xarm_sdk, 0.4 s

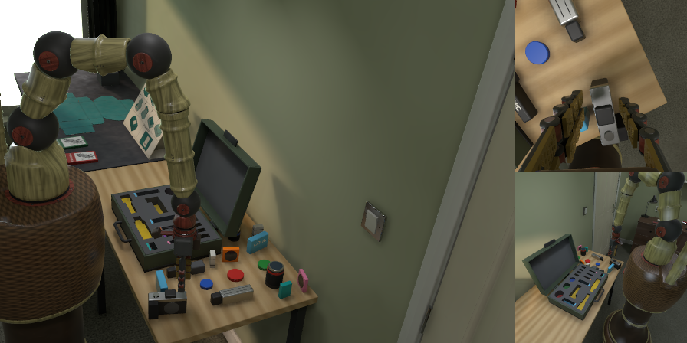R 350 -275 124, 0 0 -100, -54 -84 1, 48. Base. Camera -272 -1370 1209, 54 69 -48, 82 -57 10
arm.set_servo_cartesian([349.8, -275.4, 123.9, 179.7, 0.0, -33.0])
arm.set_gripper_position(310)
base.move(0.0, 0.0, 0.0)

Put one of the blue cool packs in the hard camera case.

arm.set_servo_cartesian([344.6, -251.2, 124.0, 179.5, 0.0, -50.0])
arm.set_gripper_position(270)
base.move(0.0, 0.2, 0.0)
